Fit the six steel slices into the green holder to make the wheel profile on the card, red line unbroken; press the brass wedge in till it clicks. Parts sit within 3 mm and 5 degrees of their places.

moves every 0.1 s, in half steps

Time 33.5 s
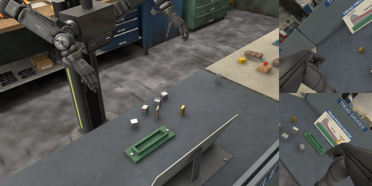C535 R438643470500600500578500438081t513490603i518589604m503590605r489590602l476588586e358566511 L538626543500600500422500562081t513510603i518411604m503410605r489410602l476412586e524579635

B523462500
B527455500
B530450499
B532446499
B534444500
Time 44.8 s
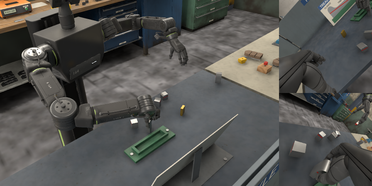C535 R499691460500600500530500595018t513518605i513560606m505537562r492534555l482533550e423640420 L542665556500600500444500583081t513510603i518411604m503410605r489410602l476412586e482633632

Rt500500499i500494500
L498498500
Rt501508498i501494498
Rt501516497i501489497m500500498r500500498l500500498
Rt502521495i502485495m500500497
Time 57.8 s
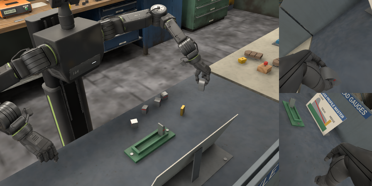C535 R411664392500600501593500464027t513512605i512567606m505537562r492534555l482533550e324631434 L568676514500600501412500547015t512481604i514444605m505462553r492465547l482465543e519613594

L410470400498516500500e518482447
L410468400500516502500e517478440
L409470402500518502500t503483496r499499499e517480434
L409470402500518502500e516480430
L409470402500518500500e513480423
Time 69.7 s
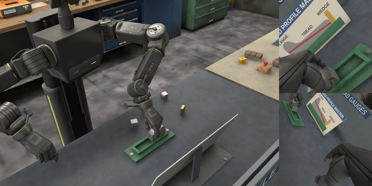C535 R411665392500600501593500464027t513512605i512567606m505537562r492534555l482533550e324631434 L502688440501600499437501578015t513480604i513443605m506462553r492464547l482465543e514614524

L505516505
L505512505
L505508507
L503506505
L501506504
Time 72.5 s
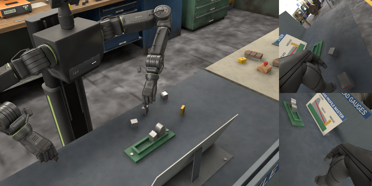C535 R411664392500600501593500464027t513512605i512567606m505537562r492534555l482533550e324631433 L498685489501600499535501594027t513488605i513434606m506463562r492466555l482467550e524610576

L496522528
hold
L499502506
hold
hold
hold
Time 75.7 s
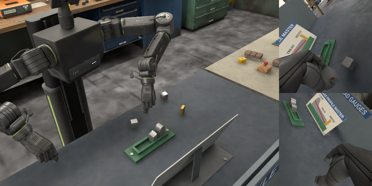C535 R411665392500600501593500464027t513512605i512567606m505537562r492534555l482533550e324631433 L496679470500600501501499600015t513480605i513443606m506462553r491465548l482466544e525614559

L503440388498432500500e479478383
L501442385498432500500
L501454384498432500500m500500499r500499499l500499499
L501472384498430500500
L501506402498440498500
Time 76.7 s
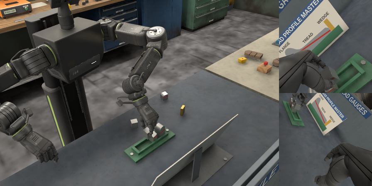C535 R411665392500600501593500464027t513512605i512567606m505537562r492534555l482533550e324631434 L497682436500600500437500578015t513480604i513443606m506462552r491465547l482465543e513618522

L499534504
hold
hold
L500500502
hold
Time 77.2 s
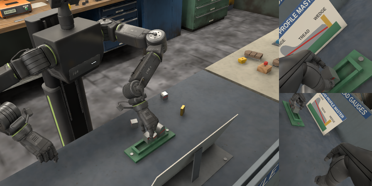C535 R411665392500600501593500464027t513512605i512567606m505537562r492534555l482533550e324631434 L497686436500600500437500578015t513480604i513443606m506462552r491465547l482465543e512621522

L500498502
hold
L503500505500498498500
L506504508t503483495r500499500
L506510508500498498500
L506516508
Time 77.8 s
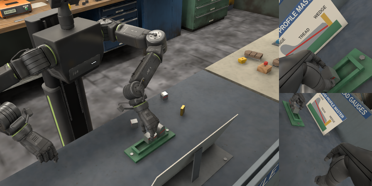C535 R411665392500600501593500464027t513512605i512567606m505537562r492534555l482533550e324631434 L498688436501600500437500577015t514480604i513443606m506462552r492464547l482465543e512621522

L505518507
L505516507
L506512508
L508508510
L511502513
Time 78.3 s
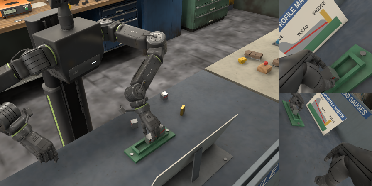C535 R411665392500600501593500464027t513512605i512567606m505537562r492534555l482533550e324631434 L499691438501600500437500577015t514481604i514443606m506462552r492464547l482465543e513623522

L515500516
L515498516
L513498513
L508500510
L505502505
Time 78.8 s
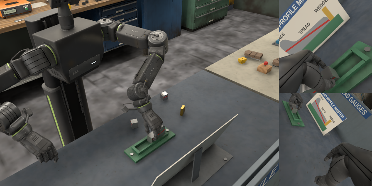C535 R411665392500600501593500464027t513512605i512567606m505537562r492534555l482533550e324631434 L502691440501600500437500577015t515481604i514443606m506462552r492464547l482465543e514623525

hold
L502502502
Lt500483495
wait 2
L500500502t500491499i500509498
L500496502500500498500t500499500i500499500
L500494502t500501500
L499492504t500501500i500498500
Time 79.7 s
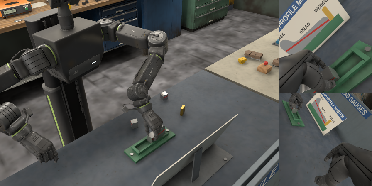C535 R411665392500600501593500464027t513512605i512567606m505537562r492534555l482533550e324631433 L502691440501600501437500577018t514483605i513442606m506462552r492464547l482465543e514623525

L500484502t500501500i500498500
L499474504500500502500t500502500i500497500e500480498
L496454507500494502500t499507500i500492500m500501504r500502502l500501503
L490440516500486502500t499506500m500502506r500502503
L478440534498466500500t499502500m500502506r500501505l500501505e497454495
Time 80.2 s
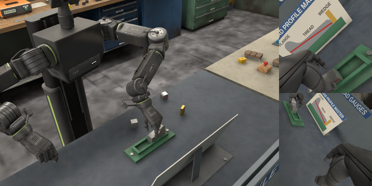C535 R411665392500600501593500464027t513512605i512567606m505537562r492534555l482533550e324631434 L501685440501600500434500575027t514489605i513435606m506464556r492465549l482466545e515619526

L466454552500446500500m500500505r500501503e485432482
L457474564500432500500i499500500m500499504r500500502e472422467
L454490570500426500500r500500502l500500501e461420456
L453504572502424500500e448424447
L455512572502424498500r500500502l501500501e435422442
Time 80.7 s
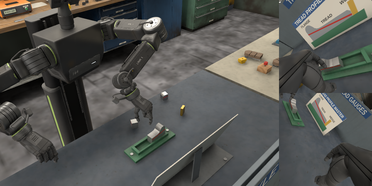C535 R411665392500600501593500464027t513512605i512567606m505537562r492534555l482533550e324631434 L493680452500600500408500540027t513488605i512434606m506463562r492466553l481466549e510604520

L457518572502424498500r500500502e427428441
L458520570502424498500e426442445
L461522565502430498500l500501501e437462453
L467524558502440498500e451482462
L474526543500454500500e466498470
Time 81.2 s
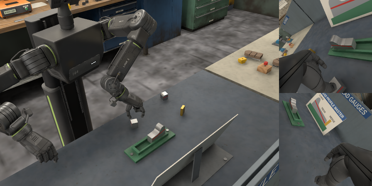C535 R411665392500600501593500464027t513512605i512567606m505537562r492534555l482533550e324631433 L484684466501600500401501490027t513488605i512434606m506463562r492466555l482467550e496593510

L483526531500468500500e480508479
L490518518500482500500e489508487
hold
hold
hold
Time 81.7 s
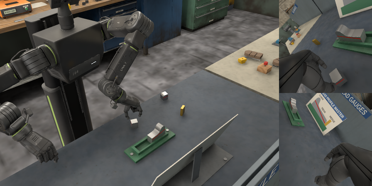C535 R411665392500600501593500464027t513512605i512567606m505537562r492534555l482533550e324631433 L482688469501600501403501475027t513488605i512434606m506463562r492466555l482467550e494594507

hold
L500506498
L501512494500500502500
L502520492
L501526494e506530493
L501528496e506532493
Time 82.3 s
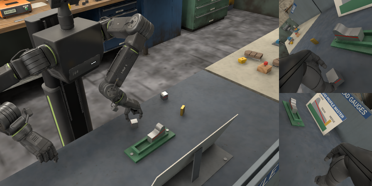C535 R411665392500600501593500464027t513512605i512567606m505537562r492534555l482533550e324631433 L482691468500600501403500475027t513488605i512434606m506463562r492466555l482467550e494597506

L500526500t499497500i500504500
L500520502t499495500i500506500
Lt500495500i501506500
L500506502t500495500i500507500
Lt500495500i500507500
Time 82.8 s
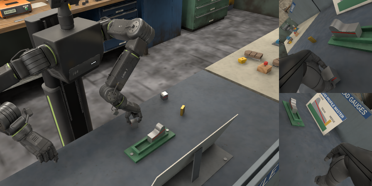C535 R411665392500600501593500464027t513512605i512567606m505537562r492534555l482533550e324631433 L482695468500600501403500475018t513483605i513441606m506463562r492466555l482467550e494601505

Lt500495500i500507500
Lt501496499i501506498
Lt501490497i502511496m500500499r500500498l500500498
Lt502484495i503517494m500500497l501500498
Lt501483496r500500498
Lt501483496m500500497r500500498l501499498
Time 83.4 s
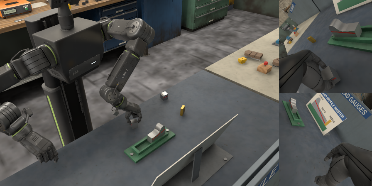C535 R411665392500600501593500464027t513512605i512567606m505537562r492534555l482533550e324631433 L482695468500600501403500475015t513481604i513444605m506463559r492466553l482467548e494601505

L499494504498500500500m500500497r500500498
L502486502r500500498l500500498
L508470500498506500500m500500497r500500498l500500498
L520450494498514500500
L536434484498528500500m500500498r500500498l500500498e528462539
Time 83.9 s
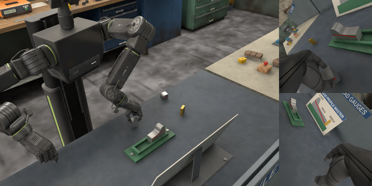C535 R411665392500600501593500464027t513512605i512567606m505537562r492534555l482533550e324631433 L484691467500600500402500479015t512481604i513444605m506463555r492466550l482467545e495598507

L556424469500546500500e534454551
L567426456500562500500t502483496m500499498r500499498l500499498e533452554
L568432443500572500500e527454551
L555442437498578500500e525470545
L539450427498580500500e534502540
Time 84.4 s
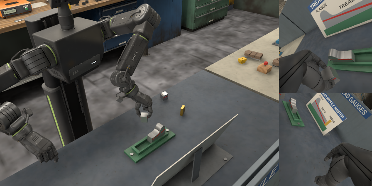C535 R411665392500600501593500464027t513512605i512567606m505537562r492534555l482533550e324631434 L496677457499600500402499521015t513481604i513444605m506462553r492465548l482466543e502589517

L522460421498580500500r500499499l500499500e540534532
L505470413498578498500e539556519
L493492412498574500500e527566500
L481524418498566500500
L478552436498552500500e504576474
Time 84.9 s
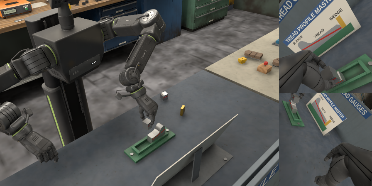C535 R411665392500600501593500464027t513512605i512567606m505537562r492534555l482533550e324631434 L497673440499600501427499569015t513481604i513444605m506462553r492464547l482465543e508598520

L482568461e504580480
L491566486
L494556499
L495536503498502502500
hold
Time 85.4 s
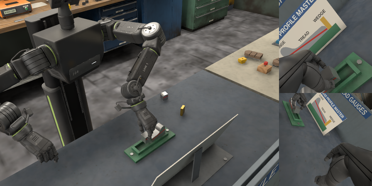C535 R411665392500600501593500464027t513512605i512567606m505537562r492534555l482533550e324631434 L495686434500600500437500578015t513481604i513444605m506462553r492464547l482465543e509611517

L498506502
hold
hold
hold
L505500507498496498500
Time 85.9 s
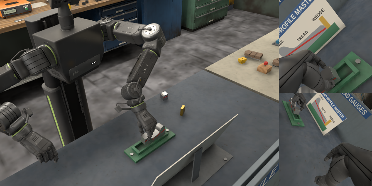C535 R411665392500600501593500464027t513512605i512567606m505537562r492534555l482533550e324631434 L495687434499600500438500578015t513481604i513444605m506462553r492464547l482465543e509612517

L506504508498494498500
L508510508
L506516508t503483496
L505516507
L503516507e503520503
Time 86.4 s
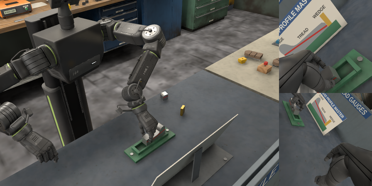C535 R411665392500600501593500464027t513512605i512567606m505537562r492534555l482533550e324631434 L496689435500600499436501576015t514481605i514444605m506462553r492464547l482465543e509613517

L503512505e503522503
L505508505e505528503
L503506505
L503506505
hold
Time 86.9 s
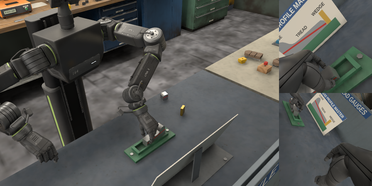C535 R411665392500600501593500464027t513512605i512567606m505537562r492534555l482533550e324630434 L497692436500600499436501576015t514481605i514444605m506462553r492464547l482465543e510617518

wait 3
L500500502t500491498i500508498
L500496502t499500500i499500500
L500494502t500501500i500499500
L500492502t501501500i501499500
L500482502t500502500i501498500
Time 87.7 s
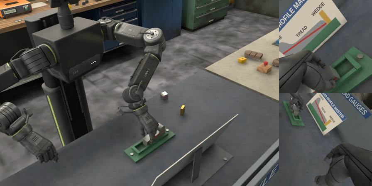C535 R411665392500600501593500464027t513512605i512567606m505537562r492534555l482533550e324630434 L497691436500600500435501576019t514483605i513442605m506462553r492464547l482465543e510617518

L499470504t500502500i500497500
L499450504t499506500i499492500m500501504r500500502l500501502
L502432509t499504500m500500505r500501503
L511422535500502500500m500500505r500502504l500502504e518444537
L522424568500506500500t499500500m499500505r500501505l500500503
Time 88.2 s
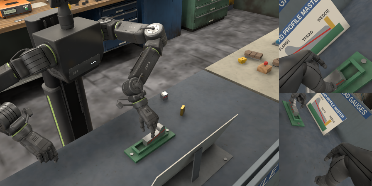C535 R411665392500600501593500464027t513512605i512567606m505537562r492534555l482533550e324631434 L498681437501600499436501577027t514488605i513434605m506463557r492466550l482466545e512611521

L531444601500508500500m499501504l500500503
L536470623502510500500m500501503r500500503l501501503
L540494634502512500500m500500502r500500502e546484625
L541508636502512500500l500500501e538492632
L541516636502512500500l500500501e531500638
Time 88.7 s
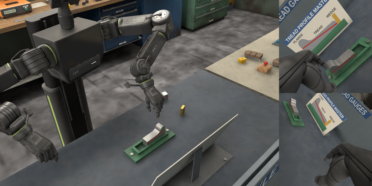C535 R411665392500600501593500464027t513512605i512567606m505537562r492534555l482533550e324631434 L505675461501600499441501581027t513488605i513434605m505463562r492466555l482467550e521605545

L541520636502512500500e521508644
L541520638500512500500e510512650
L541522638500512500500e498516657
L539522638502512502500e484530662
L539522636502510502500e469542665
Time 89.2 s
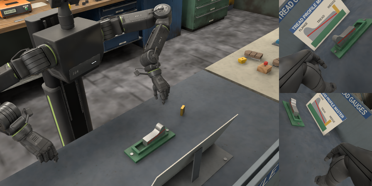C535 R411665392500600501593500464027t513512605i512567606m505537562r492534555l482533550e324631434 L514679489501600499449502586027t513488605i513434605m505463562r492466555l482467550e523608577

L539524636502510500500e453552664
L540524634500510500500e437550654
L537528621500510500500e433544635
L532528604500510500500e435536606
L524528577
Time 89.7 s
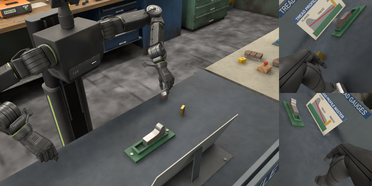C535 R411664392500600501593500464027t513512605i512567606m505537562r492534555l482533550e324631433 L522684515500600499455501589027t513488605i513434605m505463562r492466555l482467550e511617608

L515526553
L508518528
hold
hold
hold
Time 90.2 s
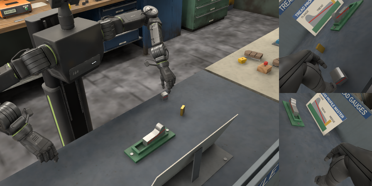C535 R411665392500600501593500464027t513512605i512567606m505537562r492534555l482533550e324631433 L524688521500600499456501590027t513488605i513434605m505463562r492466555l482467550e507620613

hold
hold
hold
L498500500500502500500
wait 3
L492504498502500500500
L487510495
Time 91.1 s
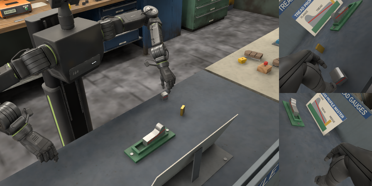C535 R411665392500600501593500464027t513512605i512567606m505537562r492534555l482533550e324631433 L524688521500600500457501590027t513488605i513434605m505463562r492466555l482467550e508620613

L485520493
L487526493500502500500
L493526496
L496524499t500497500i500503500
L498518502t500495500i500505500
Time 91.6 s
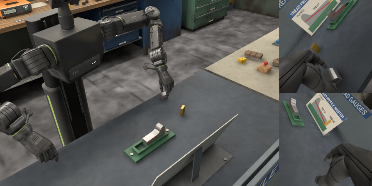C535 R411665392500600501593500464027t513512605i512567606m505537562r492534555l482533550e324631433 L522693520500600500458500591026t513487605i513434605m505463562r492466555l482467550e510620610

L500512502t500495500i500505500
Lt500495500i500505500
L500502502t500495500i500505500
Lt499500500i500505500
Li500506500
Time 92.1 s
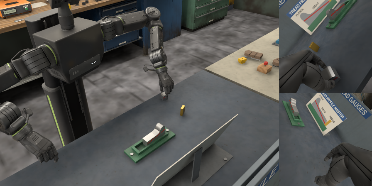C535 R411665392500600501593500464027t513512605i512567606m505537562r492534555l482533550e324631433 L522695520500600500458500591017t513482605i513441606m505463562r492466555l482467550e510621610

Lt500495499i500505499
Lt501487497i501510497m500500498r500500498l500500498
Lt502481495i502514495m500500497l501500498
Li502515495r500500497l501500498
L497494497t501482495i502516495m500500497l501500498
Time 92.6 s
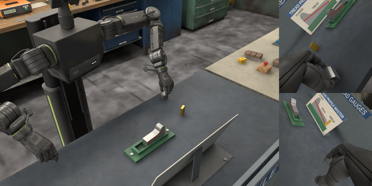C535 R411665392500600501593500464027t513512605i512567606m505537562r492534555l482533550e324631433 L522695520500600500458500591015t513481604i513444605m505463560r492466553l483467548e510621610

L496486491r500500498
L489476475500498500500m500500497r500500498l500500498
L481468455500496500500r500500498l500500498
L473460430500494500500
L464458406500492500500m500500498r499500498l500500498
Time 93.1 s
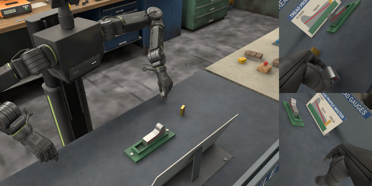C535 R411664392500600501593500464027t513512605i512567606m505537562r492534555l482533550e324631433 L520691513500600500456500590015t513481604i512443605m505463556r492466550l483467545e514619604

L457458388498490500500
L453460379498490500500e553482364
L452460375498490500500m500499498r500499499l500499499e544482356
L452460375498490500500e532480349
L452462377500490500500e519484351
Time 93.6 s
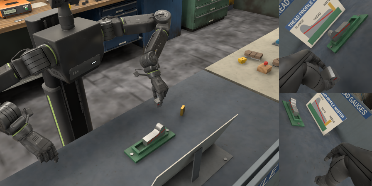C535 R411665392500600501593500464027t513512605i512567606m505537562r492534555l482533550e324631433 L511683488500600500450500587015t513480604i512443605m505462553r492466548l482466544e524616577

L452464377500490500500e506486352
L452464377498490500500r500499499l500499499e495484357
L454462377498490500500e484484361
L454462377498490500500e474484367
L454464377498490500500e464486369
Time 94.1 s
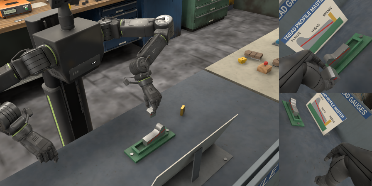C535 R411665392500600501593500464027t513512605i512567606m505537562r492534555l482533550e324631434 L501675462500600501443499583015t513480604i512443605m505462553r492465547l482465543e523613546

L452468377498490500500e453492371
L452474375498490500500e444496375
L455496381498490500500e438512382
L460524393498492500500e437526396
L470552422498494500500
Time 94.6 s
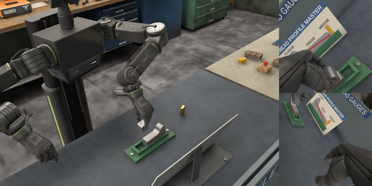C535 R411665392500600501593500464027t513512605i512567606m505537562r492534555l482533550e324631434 L491673436500600501438499578015t513480604i512443605m505462553r492465547l482465543e511613521

L483568455
L494568482
L500556498
L501538504
hold
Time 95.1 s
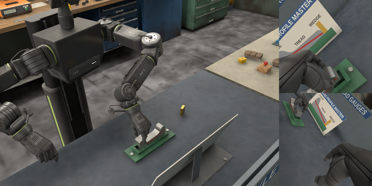C535 R411665392500600501593500464027t513512605i512567606m505537562r492534555l482533550e324631434 L489686430500600501437499577015t513480604i512443605m505462553r492465547l482465543e507621514

hold
L502500502
hold
hold
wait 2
Lt500483496r500499500
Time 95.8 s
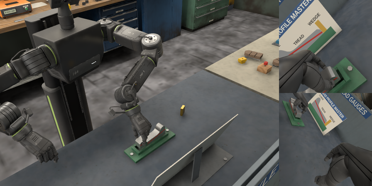C535 R411665392500600501593500464027t513512605i512567606m505537562r492534555l482533550e324631434 L489687430500600500437500577015t513480604i512443605m505462553r492465547l482465543e507622514

L501496504
hold
hold
hold
L501500506498496500500
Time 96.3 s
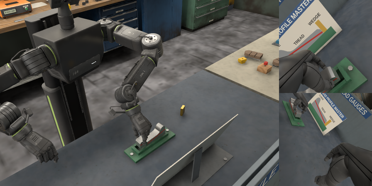C535 R411665392500600501593500464027t513512605i512567606m505537562r492534555l482533550e324631434 L490687430500600500437500577015t511481604i512443605m505462553r492464547l482465543e507622515

L503504507
L502510509498496500500
L503516507
L503516507
L505514505
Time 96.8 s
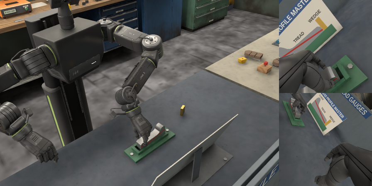C535 R411665392500600501593500464027t513512605i512567606m505537562r492534555l482533550e324631434 L490690431500600499435501576015t511481604i512443605m505462553r492464547l482465543e507624515

L505512507e498502498
L505508507
L503506505
L501504504
hold
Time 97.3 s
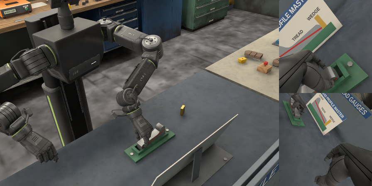C535 R411665392500600501593500464027t513512605i512567606m505537562r492534555l482533550e324631434 L491692431500600499435501576015t512481604i512443605m505462553r492464547l482465543e507624515

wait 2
Lt501487497i502512497
L500496502498498498500t500496499i501504499
L498494502t500501500i500499500
L498492502t500501500i500499500
L498482502500500500500t500502500i500499500
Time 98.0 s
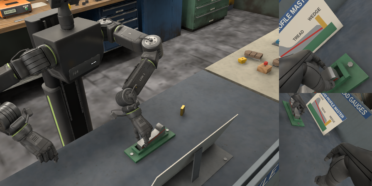C535 R411665392500600501593500464027t513512605i512567606m505537562r492534555l482533550e324631434 L491691431501600499434502575018t512483605i512441605m505462553r492464547l482465543e507624515

L499472504502502500500t500502500i500498500
L506452510502506500500t500505500i500494500m500500501r500501501l500500501
L518436520502512500500t500505500i500493500m500501504r500500503l501502502
L541432544500526500500m500502506r500502505l500501503e544452561
L563438567500542500500m500501506r500501503
